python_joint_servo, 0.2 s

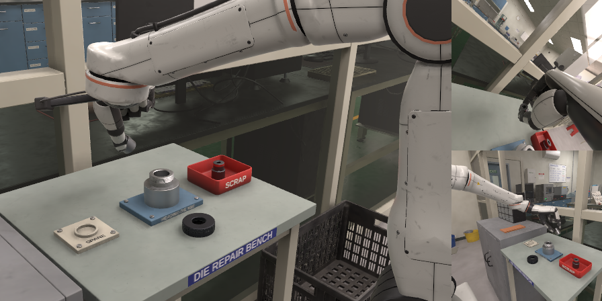R joints -9 0 112 -88 56 75, 667 -84 127, 26 -36 -90, 71 -56 43, 6, tips 22 47 177, 22 86 178, 9 63 89, -14 60 80, -31 60 73. Torso joints 334. Camera -9 507 453, 54 -76 -37, -80 -59 4
arm.servo_j([-0.151, 0.006, 1.955, -1.529, 0.980, 1.303])
arm.gripper.move(0.006)
arm.move_thumb(0.022, 0.047, 0.177)
arm.move_index(0.022, 0.086, 0.178)
arm.move_middle(0.009, 0.063, 0.089)
arm.move_ring(-0.014, 0.060, 0.080)
arm.move_little(-0.031, 0.060, 0.073)
torso.move(0.334)

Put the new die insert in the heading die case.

arm.servo_j([-0.155, -0.026, 1.976, -1.513, 1.029, 1.416])
arm.gripper.move(0.000)
arm.move_thumb(0.023, 0.064, 0.171)
arm.move_index(0.025, 0.070, 0.173)
arm.move_middle(0.009, 0.063, 0.090)
arm.move_ring(-0.014, 0.060, 0.079)
